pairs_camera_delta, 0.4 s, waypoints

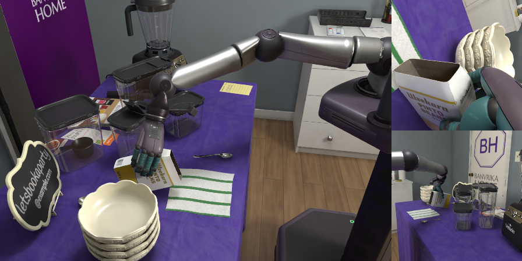R -142 103 990, -36 74 57, 10 64 -76, 40, tips 19 18 125, 21 74 126, 4 72 126, -13 70 121, -27 66 109. Camera 745, -2 -83 -56

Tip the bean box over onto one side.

position x=+12 y=+13 z=+9 rotation rx=-0.3 ry=-4.2 rz=+5.8 grip=-15 thumb thumb_x=-1 thumb_y=+42 thumb_z=-15 index index_x=-1 index_y=-23 index_z=-6 middle middle_x=+0 middle_y=-14 middle_z=-4 ring ring_x=+0 ring_y=-4 ring_z=-1 little little_x=+0 little_y=-2 little_z=+0
